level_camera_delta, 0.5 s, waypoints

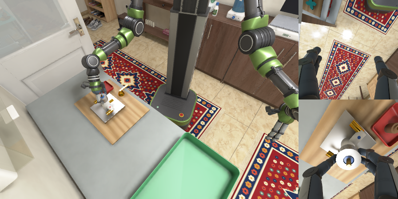R -323 698 541, 1 100 2, -7 -2 100, 45, tips 0 -31 145, 12 31 146, -12 30 146. L 568 689 329, 0 100 0, 41 0 91, 126, tips 0 75 145, 12 -74 147, -12 -74 147. Base. Camera 828, -4 80 60, 100 5 0

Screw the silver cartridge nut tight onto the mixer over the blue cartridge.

R498500499498558502504t500498500i500503500m500503500 L499499500500500500500 B500500500
